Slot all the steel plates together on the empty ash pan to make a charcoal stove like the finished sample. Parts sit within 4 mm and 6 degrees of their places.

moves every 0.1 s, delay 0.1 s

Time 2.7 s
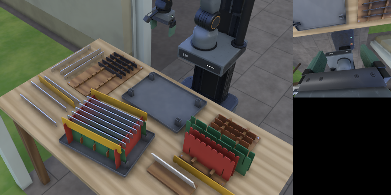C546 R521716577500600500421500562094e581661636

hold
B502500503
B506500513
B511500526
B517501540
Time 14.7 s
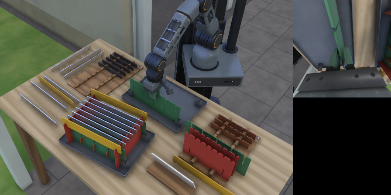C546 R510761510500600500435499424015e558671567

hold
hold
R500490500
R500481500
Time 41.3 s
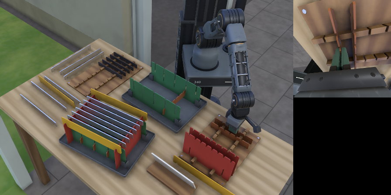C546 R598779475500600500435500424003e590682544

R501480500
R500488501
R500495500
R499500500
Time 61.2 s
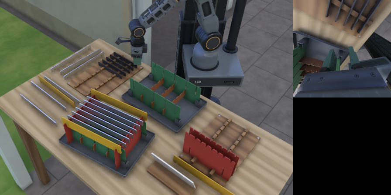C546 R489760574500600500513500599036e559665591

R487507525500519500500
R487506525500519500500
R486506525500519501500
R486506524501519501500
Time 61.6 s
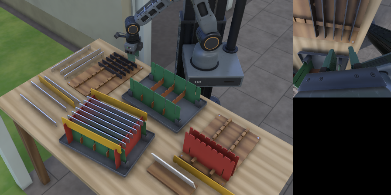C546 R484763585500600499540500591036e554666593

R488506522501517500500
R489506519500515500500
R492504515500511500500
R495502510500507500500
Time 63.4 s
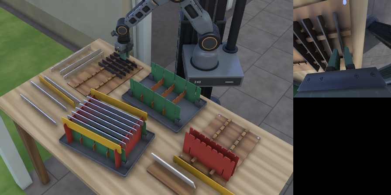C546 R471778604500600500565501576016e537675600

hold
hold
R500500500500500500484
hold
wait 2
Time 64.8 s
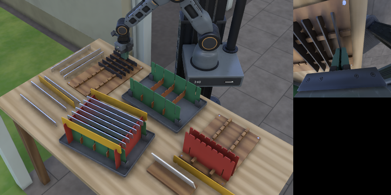C546 R471776604500600500565500576003e538675600

hold
hold
hold
R503493494
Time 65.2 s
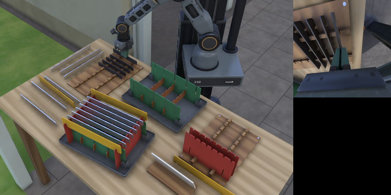C546 R471774604500600500565501576003e539674599

R507485486
R511476476
R514470470
R517468464
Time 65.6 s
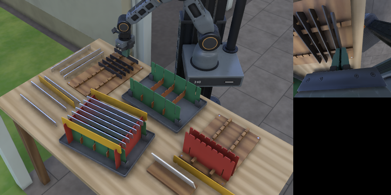C546 R474768598499600500565501576003e544671597

R519469461
R520471458
R521474456
R522479455
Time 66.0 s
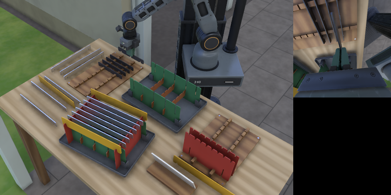C546 R482755582499600500565500576003e556666593

R523482453
R523486452
R523490452
R523494451500500499500
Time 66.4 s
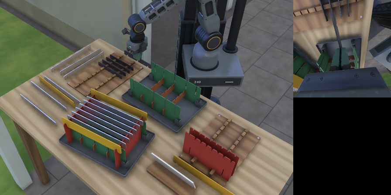C546 R491747562499600500565500576003e564663590

R523497450
R523500450500500500500
R524503450
R524507451
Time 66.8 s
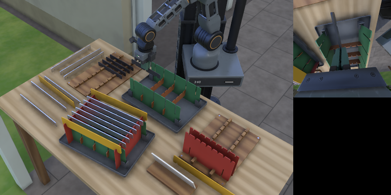C546 R501746541500600501565500576003e565664585

R523510453
R519516459
R515520467
R509520479
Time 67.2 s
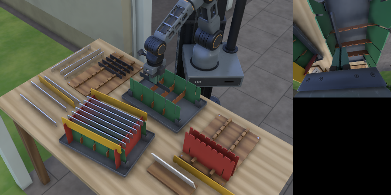C546 R511750521500600501565500576003e564666577

R505516490
R501510498
hold
R500500500
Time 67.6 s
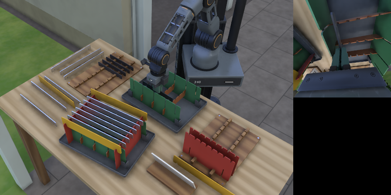C546 R514757516500600500565500576003e562667573

hold
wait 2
R500504500
R500509499
R500511498
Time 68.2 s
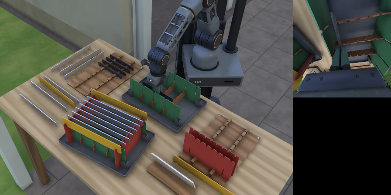C546 R514757516500600500565500576003e562668572

R500511498
R500511499
R500511500
R500510500
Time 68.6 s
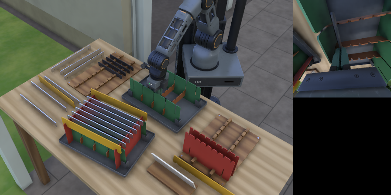C546 R514762515500600500565500576003e560669570

R500510500
R500511500
R500511501500500500510
R501506501
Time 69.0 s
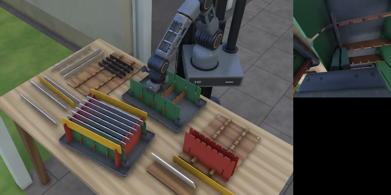C546 R514767515500600500565500576003e559670568

R501502501
R501500501
R501500501
hold
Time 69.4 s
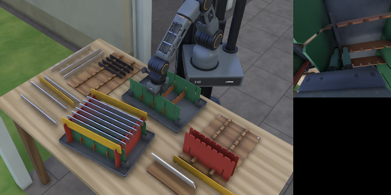C546 R514769515500600500565500576013e558670568

hold
hold
hold
R500490500
R500479500
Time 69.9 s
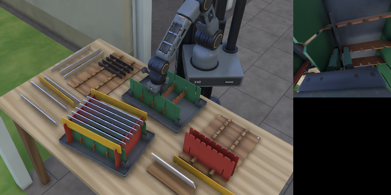C546 R514769515500600500565500576013e558670568

R500467500
R499462500
R497468503
R494479509500500499523
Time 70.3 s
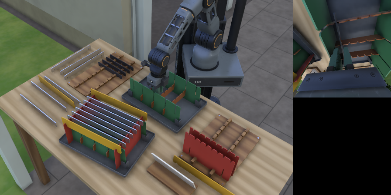C546 R514756516500600500565500576013e562667573

R486493521
R478503533
R473508541
R471509545
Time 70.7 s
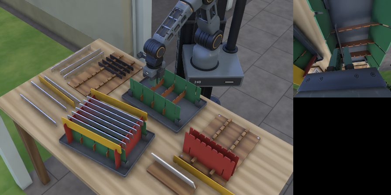C546 R508752524501600500565500576017e562666577

R471511546
R470511546
R470511546
R470511547
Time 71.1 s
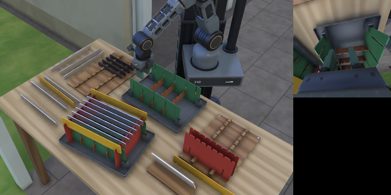C546 R496756543501600500565500576036e559666582

R470511547
R470511547
R470510546
R470510546
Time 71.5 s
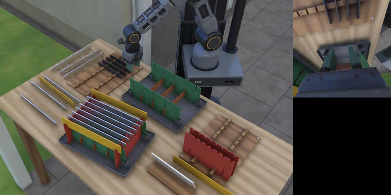C546 R483760564501600500565500576036e552668587

R472510542
R475509537
R482506527
R488504517
